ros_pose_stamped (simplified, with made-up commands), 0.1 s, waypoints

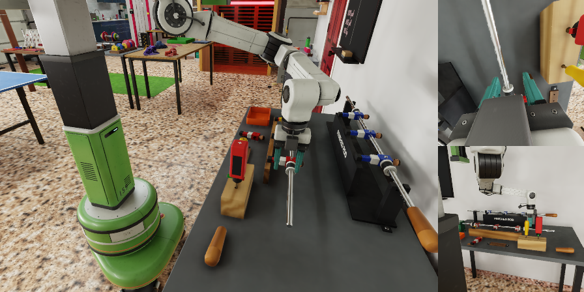R 735 -148 949, 0 -1 -100, -100 0 0, 50. Base. Camera 693 -782 1366, -23 83 -50, 96 26 0
pose: {position: {x: 0.7352, y: -0.1482, z: 0.9487}, orientation: {x: 0.707, y: -0.708, z: 0.005, w: 0.005}}
gripper: {position: 0.0503}
base: {forward: 0.0000, left: 0.0000, turn_left: 0.000}

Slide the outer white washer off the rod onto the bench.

pose: {position: {x: 0.7499, y: -0.1173, z: 0.9483}, orientation: {x: 0.707, y: -0.707, z: 0.017, w: 0.018}}
base: {forward: 0.0000, left: 0.0002, turn_left: 0.000}
